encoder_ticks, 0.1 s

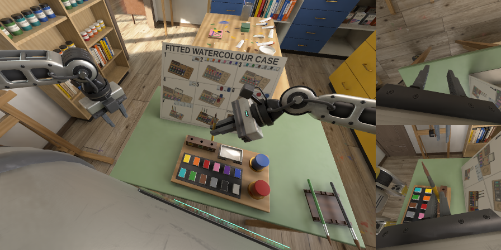R joints 81 38 -102 109 -62 39 117, 347 24 149, -21 73 -65, 94 34 7, 7. L joints 67 90 -85 127 -102 75 -71, 300 360 112, 0 0 -100, 94 -34 0, 44. Torso joints 469. Base. Head 20 56. Camera 107 24 510, 53 19 -83, 34 -94 0
2970,2477,885,3285,1348,2490,3384,7,2805,3067,1082,3496,892,2907,1241,44,469,0,0,2048,2276,2685

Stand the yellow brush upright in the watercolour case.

2946,2416,892,3258,1363,2427,3446,7,2805,3068,1082,3495,892,2906,1240,44,469,0,0,2048,2274,2684
